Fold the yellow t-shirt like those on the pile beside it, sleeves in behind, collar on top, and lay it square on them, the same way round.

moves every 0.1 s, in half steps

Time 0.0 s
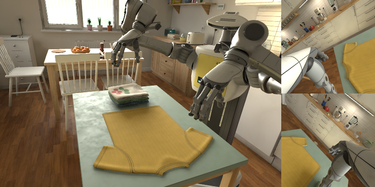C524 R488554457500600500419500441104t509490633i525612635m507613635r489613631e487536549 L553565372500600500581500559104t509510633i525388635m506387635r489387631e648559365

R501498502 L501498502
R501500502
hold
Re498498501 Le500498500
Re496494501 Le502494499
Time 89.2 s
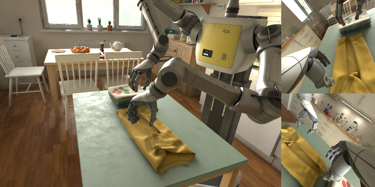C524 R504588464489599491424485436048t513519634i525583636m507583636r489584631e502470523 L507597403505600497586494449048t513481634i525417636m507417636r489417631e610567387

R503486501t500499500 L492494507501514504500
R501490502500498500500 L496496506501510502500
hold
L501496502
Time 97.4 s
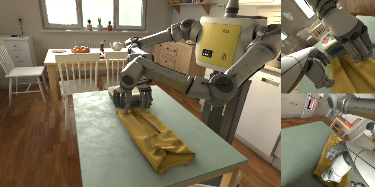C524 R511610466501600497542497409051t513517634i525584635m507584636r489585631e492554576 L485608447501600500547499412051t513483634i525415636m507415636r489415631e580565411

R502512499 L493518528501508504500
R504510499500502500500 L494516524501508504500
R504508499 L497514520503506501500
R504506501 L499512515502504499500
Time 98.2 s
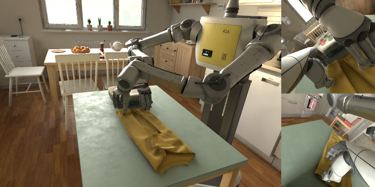C524 R511614466502600497541496409051t513517634i525584635m507584636r489585631e493556576 L482614455499600501540501408051t513483634i525415636m507415636r489415631e576566417

hold
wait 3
L506498498
hold
hold
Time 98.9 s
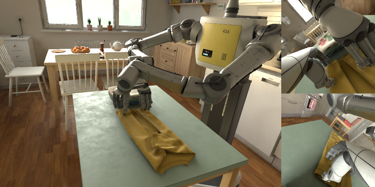C524 R511614466502600497541496409051t513517634i525584635m507584636r489585631e493556576 L483614454499600501540501408051t513483634i525415636m507415636r489415631e576566417

hold
R504502499 L502500499
R504508499 L502508499
R504510499 L504514499
R504506499 L504516501
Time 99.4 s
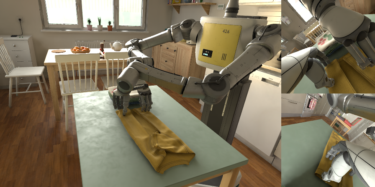C524 R511615466502600497541496409051t513517634i525584635m507584636r489585631e493557576 L482616454499600501540501408051t513483634i525415636m507415636r489415631e576567418

R504506499 L503512501
R502506499 L503506501
R502504499 L504502499
L504500499
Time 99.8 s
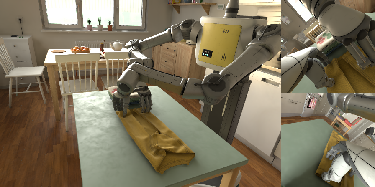C524 R511617465502600497541496409051t513517634i525584635m507584636r489585631e493558576 L482618454499600501540501408051t513482634i525415636m507415636r489415631e576567418

L504500499
R502500499 L503500501
R502502499 L503502501
hold
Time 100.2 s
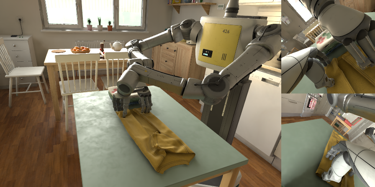C524 R511617465502600497541496409051t513517634i525584635m507584636r489585631e493558576 L482618454499600501540501408051t513483634i525416636m507415636r489415631e576567418

L504500499
R504500499 L504500499
L504502499t500501500
R504502499 L503502501
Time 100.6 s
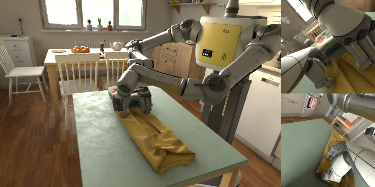C524 R511617465502600497541496409051t513517634i525584635m507584636r489585631e493559576 L482619454499600501540501408051t513483634i525415636m507415636r489415631e577568418

hold
R502500499 L504502499
L504502499
Lm499500500
Lm499500499
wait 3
Li499500500
hold
R502500499
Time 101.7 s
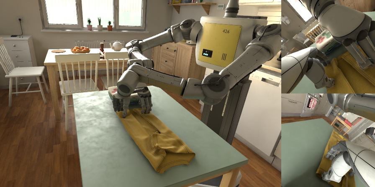C524 R511618465501600497541496409051t513517634i525584635m507584636r489585631e493559576 L482619454499600501540501408051t513483634i524415635m506415635r489415631e576568419

R502504499 Lm500500501
R503506501 L504504499
Li501500500
Lt500501499m501500500
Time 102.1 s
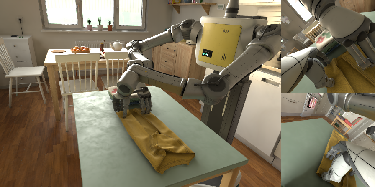C524 R511619465501600497541496409051t513518634i525584635m507584636r489585631e494559576 L483619454499600501540501408051t513483634i525415635m506415635r489415631e577568419

R504502499t500499500
hold
Lt500501500
R502502499 Lt500501501
hold
Rt500501500i500499500m500499500r500497500 Lt500500501r500502500
R504502499t501511498i500494499m500497499r500494500 L503504497t500491499i499506499m500503499r500506500
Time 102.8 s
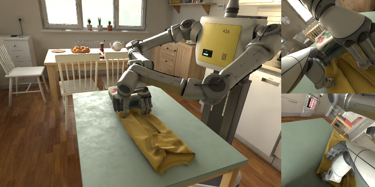C524 R511619465501600497541497409051t513517634i525584635m507584636r489585631e494559575 L482619454499600501540501408051t513483634i525415635m507415635r489415631e577568419

R505502496t502521496i499489498m500494498 L505504496502498499500t501481497i499511498m500506499
R504502494t502527494i499486497m500492498r500496500 L505504496t502474494i499515497m499508498
Rt501521495i499488498m500492499r500496500 L505504496t502477495i499513498m499508499r500504500
R503500497497500499500t500513497i500490499m500492500r500494500 L505502496t500484496i499510498m500507499r500506500
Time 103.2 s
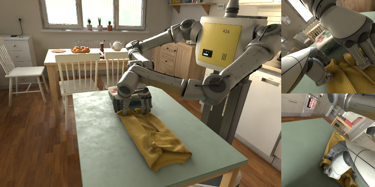C524 R511619464502600497541497409016t518542629i524570633m507576633r489578631e494560575 L483619453500600502541502409019t517461630i524429633m506423633r489421631e577568418

R503500497t499508498i500492499m499493499r500493500 L504500494501500502500t499491498i500508499m500507500r500506500
R505500496t498501501i500496500m500495500r500493500 L504502494t499497500i500504500r500506500
R505502496t498498502i500498501r500494500 L504502494t498498500i500504500m500504500r500505500
R504502494t498495502i500500501m500499501r500495500 L506502494t498502502i500502501m500503501r500505500
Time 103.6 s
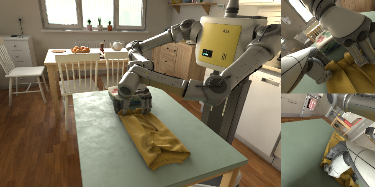C524 R512619464502600496541495409008t518544630i524566633m506570633r489570631e494561575 L483619453499600502541503409010t518456630i524433633m506428634r489428631e578568418

Rt498495502r500498500 L506504494t498502501r500504500
R503504497498500501500t498493502i500504501m500501501r500501500 L506504494t498504502i500501501r500503500
R503504497t498491503i501504502r500503500 L506506492502500499500t499498500i500504499m500504499r500503500
R504502494t498491503i501505502m500502502r500503500 Lt499499501i500502500m500503500
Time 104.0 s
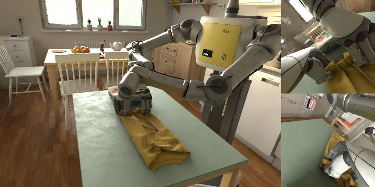C524 R512619463502600494541494409013t517539632i524567634m506569634r489569631e494561574 L484619452498600503541503409011t517459631i524434634m506430634r489433632e578569417

R504504494499500498500t499494502i501502501m500499501r500500501 L504506492t500492498i500506498m500505499r500502500
Rt500505499i500497499r500495500 L506504492500500500500t500488496i499509498m500507499r500502500
R503506497t501515495i499490497m500495498r500494500 L506506492t501486495i499511497m500508498r500502500
R503504497497500499500t502523492i498487496m500494498 L504506494501500502500t500486494m500507498r500502500
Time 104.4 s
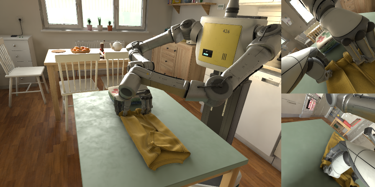C524 R512619462503600494541494409010t517540632i524565634m506568635r489566631e494561574 L484619451498600504541504409005t518456631i524436634m507433634r489436632e579569417

R505502496t501518493m500495498 L506504494503500501500t501486494i499511496m500507498r500502500
R503502497497500499500t501516494i499491497m500496499r500498500 L506504492t501486494i499512496r500502500
R504504494497500499500t501516494i499490497m500496499 L506506492t501486494
R504502494497500499500t501516494m500495499r500498500 L506504494503500501500t501485494i498512496m499507498r500502500
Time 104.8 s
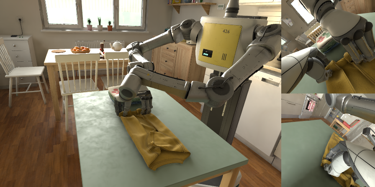C524 R513619461504600492541491409005t518544632i524563634m507566634r489564632e495562574 L484619450498600505541506409004t518455631i525436635m507434635r489438632e579569416

R505502496495500498500t501517493i499489496r500498500 L506504494t501485494
R505504496495500498500t501517493i499488496m499494498r500498500 L506506492503500501500t501485494i498512496m499508498
R505504496495500498500t501518493r500498500 L506504492503500501500t501485494i498513496r500501500
R505504496495500498500t501518493 L506504492505500502500t501484494
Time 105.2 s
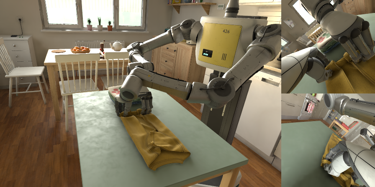C524 R513619460505599488541487409004t518543632i525563634m506565634r489562632e495563575 L485619450496600508540508409004t518455631i525436635m506435635r489439632e581570415

R503504497495500498500t501518493 L504506492t501484493m500508497r500501500
Rt501518493m500494498r500498499 Lt501483493i498514495r500501500
R504504499t501518493 Lt501483493
Rt501518493 Lt501483493
Rt501518492i498487495 Lt501483493r500501500
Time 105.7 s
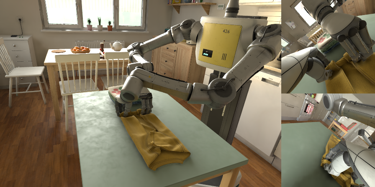C524 R513619460506599486540485410004t518544632i525563635m506565635r489561631e495563575 L485619449496599510540511409004t518455632i524436635m506435635r489441632e581571415

Rt501519492 Lt501483493
Rt501519492 Lt501483493
Rt501518492 Lt501483493
Rt501519492m500493497 Lt501483493
Rt501519492 Lt501483493
Rt501519492 Lt501483493
Rt501519492r500498500 Lt501483493m500509497
Rt501519492 Lt501483493
Rt501519492 Lt501483493
Rt501519492 Lt501483493i498515495
Rt501519492 Lt501483493
Rt501519492 Lt501483493
Rt501519492 Lt501482493r500501500
Rt501519492 Lt501482492
Rt501519492 Lt501482492
Rt501519492 Lt501482492i498515494m500509496
R504502499t501519492 L503504497t501482492
R504500499t501519492 L503502497t501482492
R504496499t501519492 L504496494502500499500t501482492
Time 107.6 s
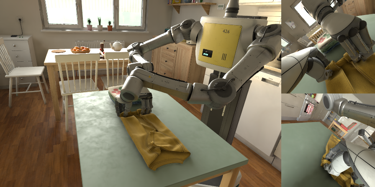C524 R513619460506599486540485410004t518544632i525563635m506565635r489560632e495563575 L485619449496599510540511409004t518455632i524436635m507435635r489442632e581571415

R506490498t501519492 L504490494t501482492
R505482496503500501500t501519492 L504484494t501482492
R505476496t502519492 L505478496t501482492
R507474495503500501500t502519492 L505474496501498502500t501482492
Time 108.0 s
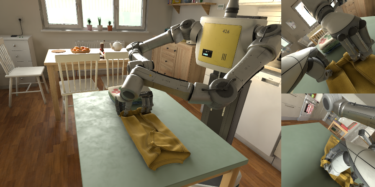C524 R513616459506599487540486410004t518544632i525563635m506564634r489560632e495562575 L485617448496599510540511409003t518456632i524436635m507436635r489442632e582570413

R506474494504502501500t502519492 L504470494t501482492
R507472491t502519492 L507470491t501482492
R507470489503500501500t502519492 L507470489502500499500t501482492
R508470487503498503500t502519492 L509470488503500501500t501482492
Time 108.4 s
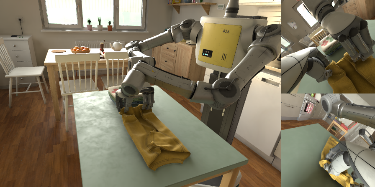C524 R514610457505599490540489409004t518544632i525563635m506564634r489560632e493560572 L486610446495599511541512410003t518456632i524436635m507436635r489442632e583569411

R508470487505500502500t502519492 L508470487t501482492
R509470484505500502500t502519492 L511472483503502501500t501482492
R511472483505500502500t502519492 L510472481t501482492
R512472481505500502500t502519492 L512472481503500501500t501482492
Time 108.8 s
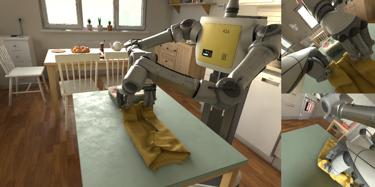C524 R516604454503600494540493409004t518544632i525563635m506564634r489560632e491557567 L487604443494599513540514410003t518456632i524436635m507436635r489442632e584567408

R513474478505500502500t502519492 L512472479503500501500t501482492
R515474476505500502500t502519492 L514474474504500501500t501482492
R514476474505500502500t502519492 L514474474t501482492
R513476472505500502500t502519492 L515476471503500501500t501482492
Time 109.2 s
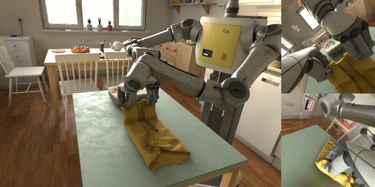C524 R518599449502600497540497409004t518544632i525563635m506564634r489560632e490554560 L490599438494599515540516410003t518456632i524436635m507436635r489442632e586566404

R516478469505500502500t502519492m500494498 L516478469503500501500t501482492
R518480468506500504500t502519492 L518480468504500501500t501482492
R519480465506500504500t502519492 L519480465504500501500t501482492
R519482464508500504500t502519492 L519482464503500503500t501482492
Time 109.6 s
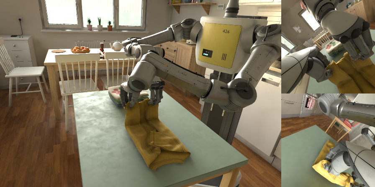C524 R521595442499600502540502409004t518544632i525563635m507564635r489560632e489552550 L493595431493598517540519410003t518456632i524436635m507436635r489442632e589565400

R517484464508500504500t502519492 L519482464503500503500t501482492
R519484464508500504500t502519492 L518484462504500501500t501482492
R518486466508500504500t502520492 L517488464504500501500t501482492
R516488467506500504500t502520492 L516490467503500501500t501482492
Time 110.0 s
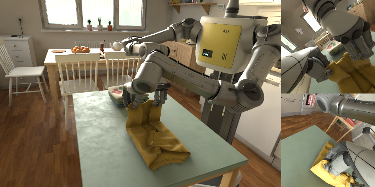C524 R524593435497600508540509409004t518544633i525563635m507564635r489560632e489549538 L496592423491598520540522411003t518455632i524436635m507436635r489442632e593564396

R514492469505500502500t502520492 L515490471503500501500t501482492
R515492476505500502500t502520491i498486495m499493497 L515490476503500501500t501482492
R512492481505500502500t502520491 L512492479503500501500t501482492
R510494486t502520491 L510496486t501482492
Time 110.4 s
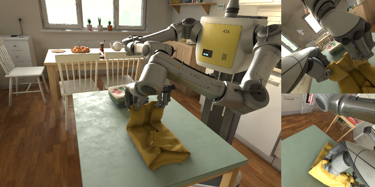C524 R527591430495599512540512409004t518544633i525562635m506564635r489560632e491547530 L499591418490597522540524411003t518455632i524436635m507436635r489442632e595563393

R506496492501500502500t502520491r500498500 L506498494t501482492
R503498497501500502500t502520491 L504498499t501482492
Rt502520491 Lt501482492
Rt502520491 Lt501482492
Rt502521491 Lt501482492
Rt502521491 Lt501482492
Rt502521491 Lt501482492
Rt502521491 Lt501482492
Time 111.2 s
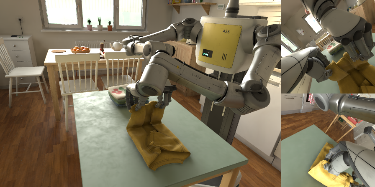C524 R527591429494599512540514409004t517543633i525562635m506564634r489559632e491546528 L499591417490597522540524411003t518455632i524436635m507436635r489442632e596563393

R501498504t502521491 L499498504t501482492
Rt502521491 Lt501482492
Rt502521491 Lt501482492
Rt502521491 L503498501t501482492
Rt502521491 Lt501482492
Rt502521491 Lt501482492
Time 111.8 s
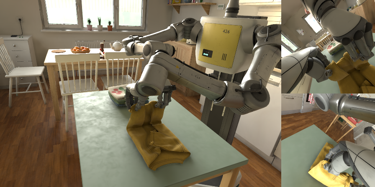C524 R527591429494599512540514409004t517543633i525562635m506564634r489559632e491546528 L499591417490597522540524411003t518455632i524436635m507436635r489442632e596563393

Rt502521491 Lt501482492
R503500501t502521491 L503498501t501482492
R504500499502500499500t502521491 L504498499503500501500t501482492
R504500494t502521491 L506500494t501482492
R506498487503500501500t502521491 L509500488503500501500t501482492
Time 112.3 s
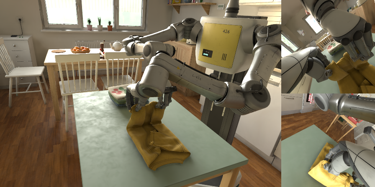C524 R528591428495599513540514409004t517543633i525562635m506564634r489559632e491546527 L500591416490597523540525412003t518455632i524436635m507436635r489442632e596563393

R509500484505500502500t502521491 L509500484503500501500t501482492
R512502481506500504500t502521491 L510500480503500501500t501482492
R513502476506500504500t502521491 L513502476503500503500t501482492
R513504472508500504500t502521491 L514502474505500502500t501482492
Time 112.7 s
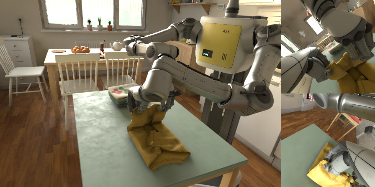C524 R530592423493598518540519410004t517543633i525562635m506564634r489559632e494545520 L502592411488596525539528412003t518455632i524436635m507436635r489442632e598564392

R513504472508500504500t502521491 L515504471505500502500t501482492
R515506471508500504500t502521491 L515506471505500502500t501482492
R515508471508500504500t502521491 L515508471505500502500t501482492
R515508471506498504500t502521491 L515510471t501482492
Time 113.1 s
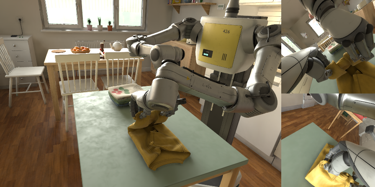C524 R532594417490597524539526412004t517543633i525562635m506563634r489559632e498543511 L504593405487595529539532414003t518455632i524436635m507436635r489442632e600564390

R514510474506498504500t502521491 L515510471504500501500t501482492
R514512474506500504500t502521491 L514512474505500502500t501482492
R512516474508500504500t502521491 L515514476505500502500t501482492
R511516477508500504500t502521491 L513516478505500502500t501482492
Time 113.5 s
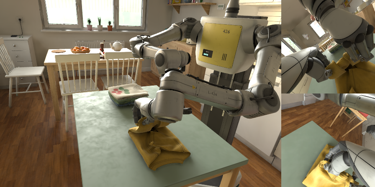C524 R535597411488595529539532414004t517543633i525562635m506563634r489559632e503542502 L507597399485593533538536415003t518455632i524436636m507436635r489442632e602564389

R512516479506500504500t502521491 L512516479505500502500t501482492
R512518481506500504500t502521491 L510518481505500502500t501482492
R509520484508500504500t502521491 L509520484505500502500t501482492
R507522485508500504500t502521491 L509522484t501482492
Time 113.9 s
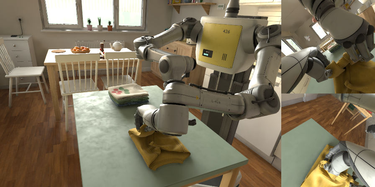C524 R536601407485593534538537415004t517543633i525562635m506563634r489559632e508542495 L509600395484592536538540416003t518455632i524436636m507436635r489442632e602565389

R510522486505500502500t502521491 L508522487503500501500t501482492
R509522488505500502500t502521491 L509522488505500502500t501482492
R507522491505500502500t502521491 L507522489t501482492
R507522491503500503500t502521491 L507524491503500501500t501482492
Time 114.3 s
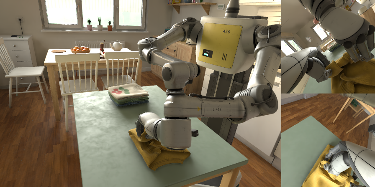C524 R538607404484591539537542417004t517543633i525562635m506563634r489559632e513544490 L510606391482590539537543418003t518455632i524436636m507436635r489442632e601565390

R506520492503500503500t502521491 L506520494503500501500t501482492
R504516494503500503500t502521491 L505518496503500501500t501482492
R503512497503500503500t502521491 L503514497503500501500t501482492
R502508499503500501500t502521491 L504508499t501482492
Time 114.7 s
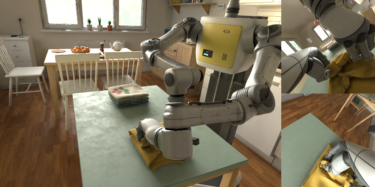C524 R539611403482589541536545418004t517543633i525562635m506563634r489559632e517545487 L511611390482589542536546419003t518455632i524436636m507436635r489442632e600565391

R501504502t502521491 L503502501501500502500t501482492
Rt502521491 L503500503t501482492
Rt502521491 Lt501482492
Rt502521491 Lt501482492
Rt502521491 Lt501482492
Rt502521491 Lt501482492
Rt502521491 Lt501482492
Rt502521491 Lt501482492
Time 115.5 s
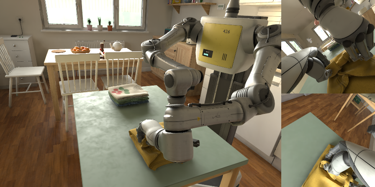C524 R539611402482589542536545419004t517543633i525562635m506563634r489559632e518545487 L511611390481589542536546419003t518455632i524436636m507436635r489442632e599565392

Rt502521491 L502494506t501482492
Rt502521491 Lt501482492
Rt502521491 Lt501482492
Rt502521491 Lt501482492
Rt502521491 Lt501482492
Rt502521491 Lt501482492
Rt502521491 Lt501482492
Rt502521491 Lt501482492
R503498501t502521491 Lt501482492
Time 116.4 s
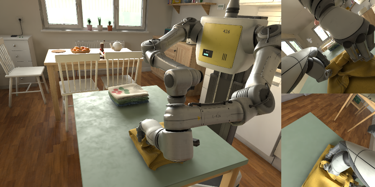C524 R539611402482589542536545419004t517543633i525562635m506563634r489559632e518545487 L511611390481589542536546419003t518455632i524436636m507436635r489442632e600565391

R502498499t502521491 L503498503t501482492
R503500497t502521491 L503498501t501482492
R504500494t502521491 Lt501482492
R506498492t502521491 L501498502500502500500t501482492
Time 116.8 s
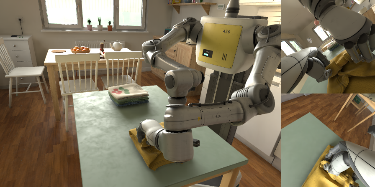C524 R539611401482589542536545419004t517543633i525562635m506563634r489559632e519545485 L511611389481589542536546419003t518455632i524436636m507436635r489442632e599565391

R506498492501502502500t502521491 Lt501482492
R506500492t502521491 L503500501t501482492
R506500492t502521491 Lt501482492
R506498492t502521491 L503498501499502498500t501482492
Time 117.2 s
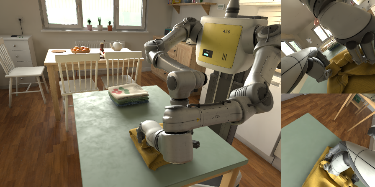C524 R540612399482589542535546419004t517543633i525562635m506563634r489559632e522545483 L511612389482589542535546419003t518455632i524436636m507436635r489442632e598564392

R504498492t502521491 Lt501482492
R502498495t502521491 L501498504t501482492
Rt502521491 Lt501482492
R503498501498500501500t502521491 Lt501482492
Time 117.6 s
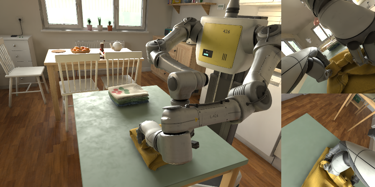C524 R541612397482589542535546418004t517543633i525562635m506563634r489559632e524544481 L511612389483589542535546418003t518455632i524436636m507436635r489442632e597563392

Rt502521491 Lt501482492
Rt502521491 Lt501482492
Rt502521491 Lt501482492
Rt502521491 Lt501482492
Rt502521491 Lt501482492
Rt502521491 Lt501482492
Rt502521491 Lt501482492
R499496504t502521491 Lt501482492
Rt502521491 Lt501482492
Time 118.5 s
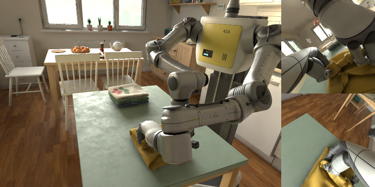C524 R541612397482589542535546418004t517543633i525562635m506563634r489559632e523544482 L511612389483589542535546418003t518455632i524436636m507436635r489442632e597563392

Rt502521491 Lt501482492
Rt502521491 Lt501482492
Rt502521491 L502496506498500501500t501482492
R501498504497500499500t502521491m500494498 L502496506496500499500t501482492
R503498503492502496500t502519492i498488496 L504496505493500498500t501484494i498514495m499508497
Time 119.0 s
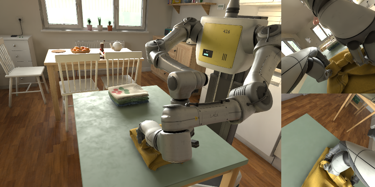C524 R541612397482589541535545418004t517543633i525562635m506563634r489559632e523545482 L511612389483590541535544418003t518455632i524436636m507436635r489442632e597563392

R503498501488502496500t501510496i498493498m500497499r500502500e486506514 L504496505490500495500t500492498i499509497m500505498r500498500
R501498502485500495500t499497500i499501500m501501500r500507500 L502496506485500495500t499505501i500501499m500500499r500493500
R501498504483500493500t499492501i500505500m501504500r500509499 L502496506483500493500t498510502i501497500m500497500r500491500e508494493
R503498503482500492500i500504500m501503500r500505499 L503496508481500494500t498509502i500498500m500498500r500494500
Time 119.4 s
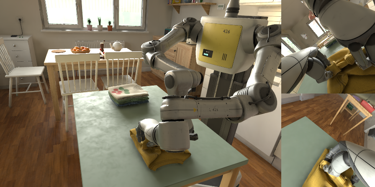C524 R541612396487594530536533413011t516538634i525565635m507566635r489566631e518547487 L512612389487594530537533413012t517462634i525435635m506434635r489435632e600564391

R501498504482500492500t498490501i500507500m500505501r500506500 L503496508481500494500t498511501i500494500m500495500r500494500
R499498504482500492500t499495501i500503501m500502501r500502500 L503496508481500494500t499505500i500498500m500498500r500497500
R499498504480500490500t499495500i500505500m500505500r500505500 L501496508482500492500t499505500i500495500m500495500r500495500
R498496507480500490500t500499500i500502500m500502500r500502500 L501496508480500492500t500499500i500499500m500499500r500498500
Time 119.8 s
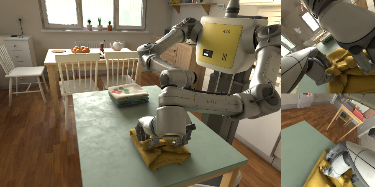C524 R542612396493598517538519410023t515531634i525570635m507570635r489570631e513552494 L512612389493598517538519410023t515470634i525430635m506430635r489430632e602564389

R498498507480500490500t500497500i500504500m500504500r500505500 L501496508478500491500t500503500i500496500m500496500r500496500
R498498507478500491500t500499500i500501500m500501500r500502500 L501496508478500491500t500502500m500498500
R496498508478500491500t499496500i500504500m500504500r500504500 L498496507478500491500t499504500i500495500m500496500r500496500
R497498510478500491500t500498500i500502500m500502500r500502500 L500496506478500491500t500501500i500498500m500498500r500498500
